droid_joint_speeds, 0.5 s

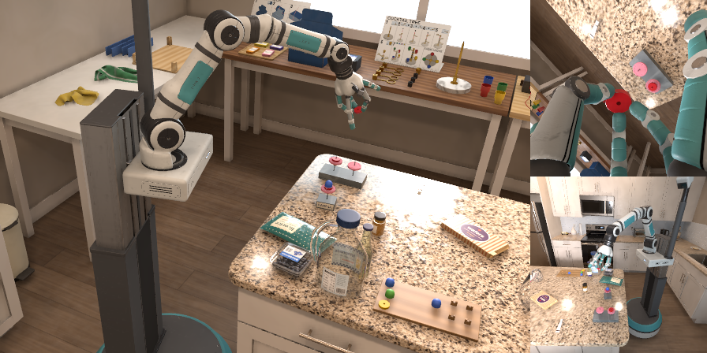R joints -35 28 82 -2 43 -118, 646 405 366, 39 24 -89, -85 47 -24, 28, tips 0 -22 146, 100 -32 139, 13 18 146, -12 18 146, -103 -34 137. Torso joints 845. Base. Camera 618 -1480 1204, -13 84 -52, 98 18 4

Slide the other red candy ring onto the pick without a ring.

[0.00, -0.01, 0.01, 0.00, 0.00, 0.00, 0.92, 0.000, 0.000, 0.000, 0.000, 0.000, 0.000, 0.000, 0.000, 0.000, -0.001, -0.003, -0.001, 0.004, 0.002, 0.002, 0.000, 0.037, 0.143, -0.003]
